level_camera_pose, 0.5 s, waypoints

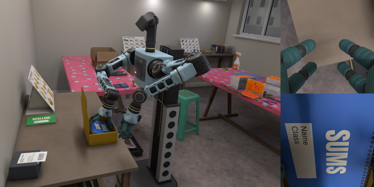R -207 675 1225, -31 94 -12, -88 -33 -34, 112, tips 19 -71 128, 19 73 127, -19 73 127, -19 -71 128. L -48 578 994, -32 95 -4, -13 0 99, 30, tips 19 23 131, 19 -23 131, -19 -23 131, -19 23 131. Base. Camera 729, 2 34 94, 100 -6 0
R448669556469594488412467466112t500500500i500500500m500500500r500500500 L488645499468595496487500599030t500500500i500500500m500500500r500500500 B500500500

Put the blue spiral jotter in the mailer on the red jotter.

R448670556468594488412466466112t500494497i500505497m500505497r500494497 Lt500501500
